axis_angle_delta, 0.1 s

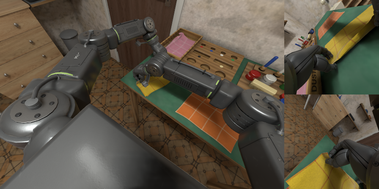R 422 269 817, 11 2 -99, 9 100 3, 0, tips 16 31 105, 18 42 101, 4 38 98, -10 50 102, -24 52 92. L 599 257 813, 7 -4 -100, 9 100 -4, 27, tips 15 -34 104, 18 -74 105, 4 -74 105, -11 -74 102, -23 -76 91. Base. Head 34 57. Camera 111 41 1279, 44 30 -84, 57 -82 0

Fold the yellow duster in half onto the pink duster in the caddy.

right position: 0.0 0.0 0.0; thumb: 0.1 1.0 -0.3; index: -0.2 -0.8 -0.5; middle: 0.0 0.0 0.0; ring: 0.0 0.0 0.0; little: 0.0 0.0 0.0
left position: 0.0 0.0 -0.3; rotation: 0.71 0.69 -0.10 0.1; gripper: 2.5; thumb: 0.0 0.3 0.0; index: 0.0 1.0 0.1; middle: 0.0 0.9 0.0; ring: 0.0 0.9 0.1; little: -0.3 0.2 0.1
base: 0.0 0.0 0.0
